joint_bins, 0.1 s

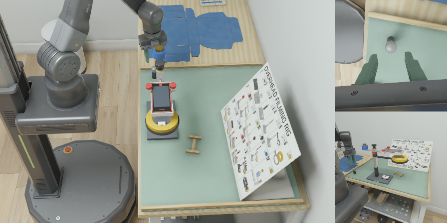R joints -40 38 107 0 34 115, 401 205 124, 0 0 -100, 96 26 0, 46. Torso joints 483. Base. Camera 411 -1125 1285, 2 66 -75, 100 -4 -1

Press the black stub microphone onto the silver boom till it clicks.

128 129 128 128 127 128 106 128 128 128 128
